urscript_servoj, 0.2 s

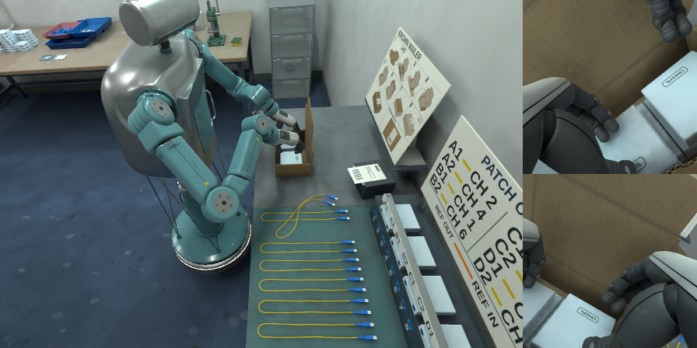R joints 48 36 -58 128 24 -82 75, 452 -74 907, 3 31 -95, 100 2 4, 42, tips 15 19 124, 21 75 125, 4 76 125. L joints 39 19 -56 118 8 -95 62, 451 46 859, 1 -9 -100, -100 -1 0, 35, tips 15 -21 124, 21 -73 125, 4 -71 125. Torso joints 293. Base. Camera 416 -858 1621, -7 68 -73, 100 2 -7
servoj([0.8345, 0.6360, -1.0131, 2.2304, 0.4253, -1.4276, 1.3147]) # right
rq_move(144) # right
set_thumb([0.015, 0.019, 0.124]) # right
set_index([0.021, 0.075, 0.125]) # right
set_middle([0.004, 0.076, 0.125]) # right
servoj([0.6876, 0.3297, -0.9742, 2.0543, 0.1337, -1.6627, 1.0868]) # left
rq_move(161) # left
set_thumb([0.015, -0.021, 0.124]) # left
set_index([0.021, -0.073, 0.125]) # left
set_middle([0.004, -0.071, 0.125]) # left
set_torso([0.293])
set_base([0.000, 0.000, 0.0000])

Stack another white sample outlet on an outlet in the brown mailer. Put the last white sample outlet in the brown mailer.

servoj([0.8356, 0.6358, -1.0125, 2.2291, 0.4267, -1.4272, 1.3140]) # right
rq_move(143) # right
set_thumb([0.015, 0.018, 0.125]) # right
servoj([0.6936, 0.3193, -0.9732, 2.0271, 0.1391, -1.6499, 1.0827]) # left
rq_move(157) # left
set_middle([0.003, -0.074, 0.126]) # left
set_base([0.000, 0.000, -0.0001])
